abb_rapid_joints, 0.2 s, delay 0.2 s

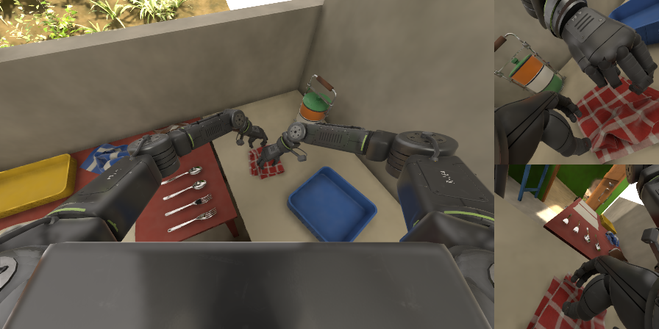R joints 67 36 -100 83 112 -46 -72, 467 -89 863, 0 0 -100, -18 98 0, 32, tips 13 17 104, 20 62 105, 5 61 105, -8 34 55, -18 33 50. L joints 60 8 -81 51 90 -45 -45, 573 -46 863, 0 0 -100, -25 97 0, 35, tips 13 -16 104, 20 -63 105, 5 -63 105, -8 -34 55, -17 -32 49. Torso joints 819. Base. Head 0 60. Camera 122 -1 1472, 50 0 -87, 0 -100 0
T_ROB_R: MoveAbsJ [67.1,36.5,-99.8,82.9,112.1,-45.8,-71.8], vmax, fine, tool0;
T_ROB_R: g_MoveTo 32.2;
T_ROB_R: Set_thumb [12.6,16.6,104.3];
T_ROB_R: Set_index [20.0,61.6,105.4];
T_ROB_R: Set_middle [5.4,61.4,105.3];
T_ROB_R: Set_ring [-8.2,34.3,55.0];
T_ROB_R: Set_little [-17.7,33.0,49.9];
T_ROB_L: MoveAbsJ [60.1,8.3,-81.1,51.2,90.2,-45.0,-45.1], vmax, fine, tool0;
T_ROB_L: g_MoveTo 34.6;
T_ROB_L: Set_thumb [12.6,-15.8,104.4];
T_ROB_L: Set_index [19.8,-63.2,105.3];
T_ROB_L: Set_middle [5.3,-62.8,105.2];
T_ROB_L: Set_ring [-7.9,-33.9,54.9];
T_ROB_L: Set_little [-17.5,-32.4,49.5];
Set_torso [818.8];
Set_base [0.0,0.0,0.0];
Set_head [0.0,59.9];

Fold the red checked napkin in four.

T_ROB_R: MoveAbsJ [65.6,31.2,-100.0,80.4,110.0,-43.8,-68.9], vmax, fine, tool0;
T_ROB_R: g_MoveTo 19.6;
T_ROB_R: Set_thumb [12.8,22.6,103.2];
T_ROB_R: Set_index [19.5,58.1,104.9];
T_ROB_R: Set_middle [5.4,58.6,104.8];
T_ROB_R: Set_ring [-8.2,34.3,54.6];
T_ROB_R: Set_little [-17.3,33.2,49.1];
T_ROB_L: MoveAbsJ [57.9,10.2,-79.9,51.2,91.9,-45.8,-51.3], vmax, fine, tool0;
T_ROB_L: g_MoveTo 31.7;
T_ROB_L: Set_thumb [13.0,-16.7,104.0];
T_ROB_L: Set_index [19.8,-62.1,105.2];
T_ROB_L: Set_middle [5.2,-62.0,104.7];
T_ROB_L: Set_little [-17.2,-32.3,49.6];
Set_base [0.0,0.1,0.0];
Set_head [0.1,59.9];
